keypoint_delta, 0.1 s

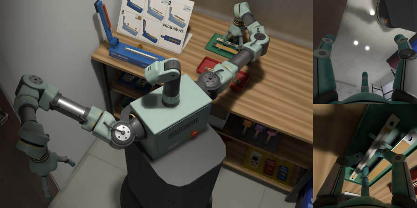R 460 1380 1460, 0 100 0, -50 0 -86, 38, tips 0 -12 148, 29 18 147, -29 19 147. L -364 1135 519, 0 100 0, 82 0 57, 142, tips 0 82 147, 71 -41 147, -71 -41 147. Camera 2187, 1 80 59, 100 -1 0

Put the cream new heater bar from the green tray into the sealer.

R501496500492500488507500514t500511495i501497499m499495499 L500500500500500501500500500
